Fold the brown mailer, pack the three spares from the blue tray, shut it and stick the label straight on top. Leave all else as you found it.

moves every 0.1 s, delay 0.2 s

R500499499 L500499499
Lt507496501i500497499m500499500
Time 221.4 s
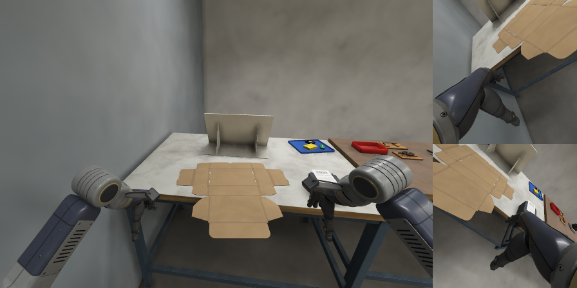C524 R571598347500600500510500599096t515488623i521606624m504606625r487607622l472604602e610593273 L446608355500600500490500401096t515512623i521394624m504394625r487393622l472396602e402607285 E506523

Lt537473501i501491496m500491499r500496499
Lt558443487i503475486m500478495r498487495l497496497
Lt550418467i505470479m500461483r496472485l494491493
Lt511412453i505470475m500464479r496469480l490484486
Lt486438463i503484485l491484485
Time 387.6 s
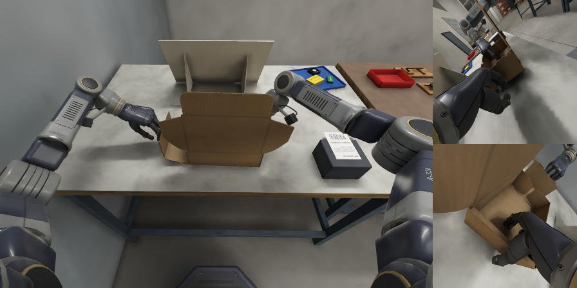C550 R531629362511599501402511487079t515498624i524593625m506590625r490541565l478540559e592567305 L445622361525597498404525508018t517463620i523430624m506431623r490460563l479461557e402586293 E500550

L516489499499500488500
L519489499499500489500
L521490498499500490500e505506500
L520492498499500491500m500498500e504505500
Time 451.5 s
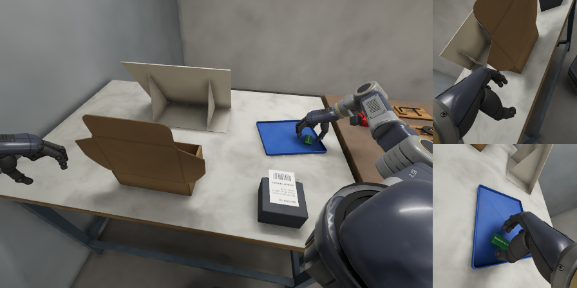C545 R593629388500600499409500542050t515514624i523579626m506579625r490540566l479539560e599573308 L389598322500600500427500431061t515491624i524416625m506416625r490460566l479461559e377574236 E474545

hold
Rt500504500i500496500m500496500
Rt500512500i500488500m500488500
Rt500512500
Rt500511500i500487500m500488500
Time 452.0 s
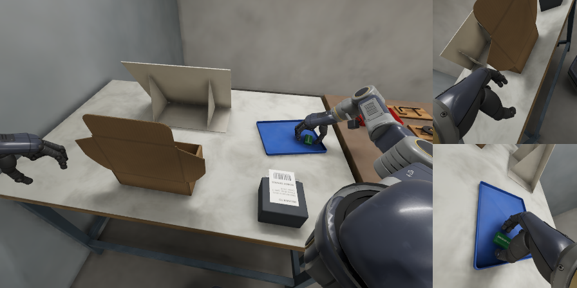C545 R593631389500600500409500542049t515514624i523579626m506578625r490540566l479539560e599573308 L389597322501600500427500431061t515491624i524416625m506416625r490460566l479461559e377574236 E474545

Rt500510500i500494500m500495500
Rt500499500m500501500
Rt500504499i500497499m500499499r500500499l500500499
Rt501509497i499495498m500495498r500500497l500500498
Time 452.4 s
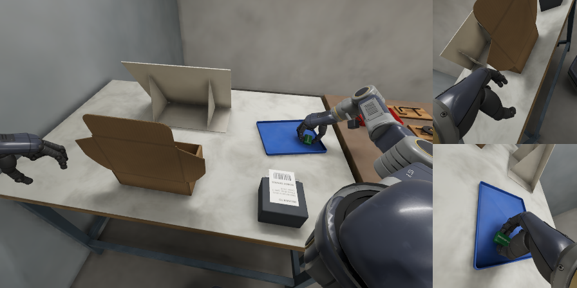C545 R593631389500600500409500542027t515524625i524566626m506566626r490540566l479539560e599573308 L389597322501600500427500431061t515491624i524416625m506416625r490460566l479461559e377574236 E474545

Rt501515496i499493498m500493498l501500497
R500496498r500500497
R500489499t501515497i499492498m499493498r500500497l501501497
R500477499t501514497r500500497
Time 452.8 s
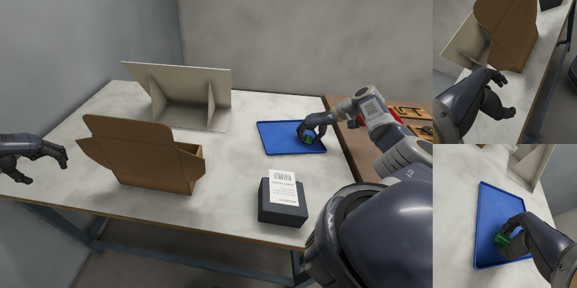C545 R593631389500600500409500542026t515525624i524566625m507566625r490540564l479539558e599573308 L389597322501600500427500431061t515491624i524416625m506416625r490460566l479461559e377574236 E474545

R499466499r500500497l500500498
R499454498r500500497l500500498
R494448496500499500500e505473498
R477461489500497500500r500501497l500501498
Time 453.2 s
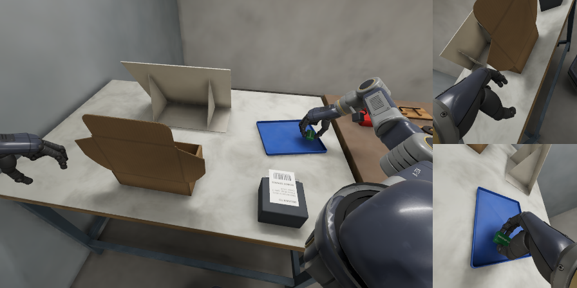C545 R593622389500600500409500542025t515525624i524565626m506566625r490540561l479540555e601569307 L389597322500600500427500431061t515491624i524416625m506416625r490460566l479461559e377574236 E474545

R459480481500494500500
R449492477500493500500
R447497476500493500500r500501499l500501499e508505485
R446498476500493501500e505502491
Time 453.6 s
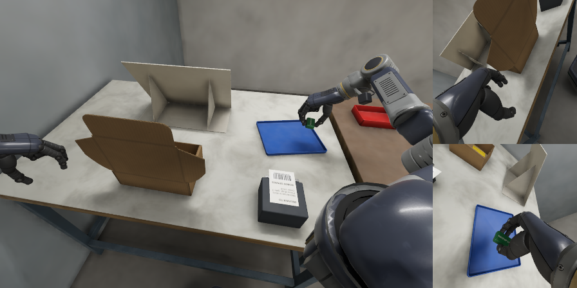C545 R584607384500600500407500537025t515525624i524565626m506565625r490540558l479540553e605563302 L389597322500600500427500431061t515491624i524416625m506416625r490460566l479461559e377574236 E474545

R446498475500493501500e503502494
R447498475500494501500r499501499l500501499e500502500
R447498476500494501500e498502503
R447498476500493501500e496501507
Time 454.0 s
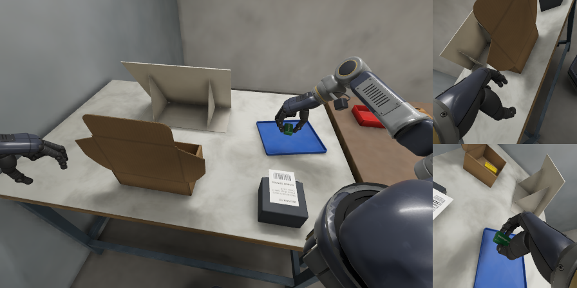C545 R560606374501600500404500527025t515525624i524565626m506565625r490541557l478541552e608564297 L389597322500600500427500431061t515491624i524416625m506416625r490460566l479461559e377574236 E474545

R447498476500493501500e493500512
R447498476500493500500e492497514
R447498476500493500500e489496518
R447498476500493501500e486495521
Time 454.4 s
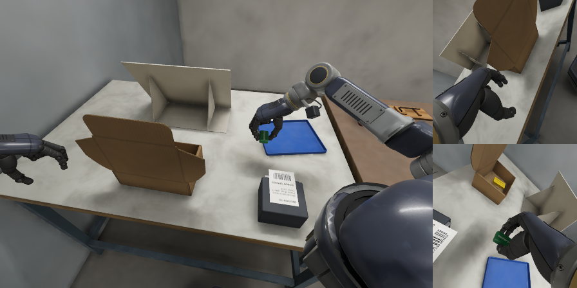C545 R534605363500600500401500516025t515525624i524565626m506565625r490542556l478542551e605564302 L389598322501600500427500431061t515491624i524416625m506416625r490460566l479461559e377574236 E474545

R448498476500493501500
R448498477500494500500
R447498480500494500500e474495529
R445500490500495501500e466492533
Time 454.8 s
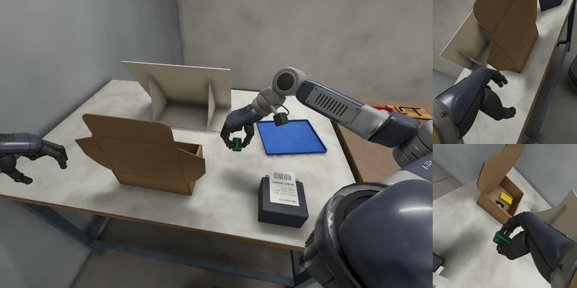C545 R513604354500600500400500507025t515525624i524565626m506565625r490542556l478542551e601562309 L389597322500600500427500431061t515491624i524416625m506416625r490460566l479461559e377573236 E474545

R444501500500497501500
R443501505500498500500
R443501507501498500500e450497530
R444502507501498501500e449497524
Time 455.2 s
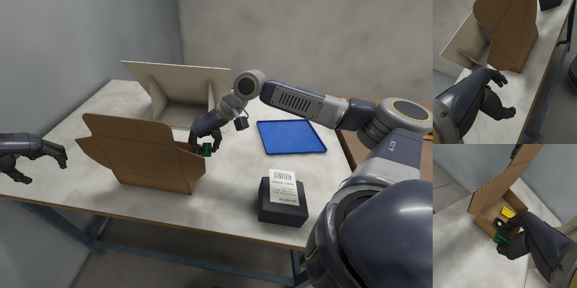C545 R489604349500600499400500500025t515525624i524565626m506565625r490542556l478542551e586559323 L389597322500600500427500431061t515491624i524416625m506416625r490460566l479461559e377573236 E474545

R444502508501498501500e447500520
R444502508501498501500e444502516
R447502508500498501500e445502511
R461501506
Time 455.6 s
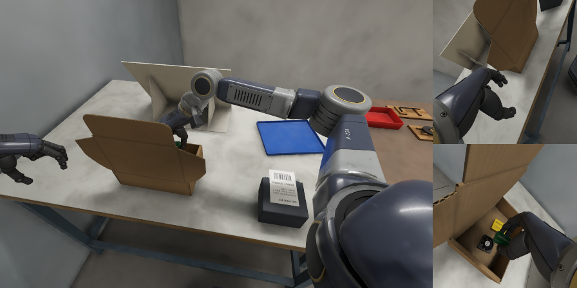C545 R463606352500600500400500496025t515525624i524565626m506565625r490542556l478542551e563558334 L389598322501600500427500431061t515491624i524416625m506416625r490460566l479461559e377574236 E474545

R478500503501499500500
R492500501
hold
hold
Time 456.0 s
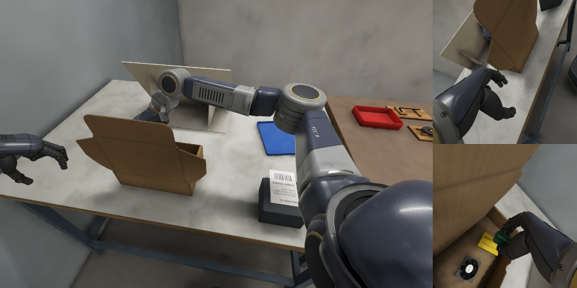C545 R445607355501600500400501493025t515525624i524565626m506565625r490542556l478542551e545559337 L389598322501600500427500431061t515491624i524416625m506416625r490460566l479461559e378574236 E474545

hold
R501499500
hold
R501510500
R500529500
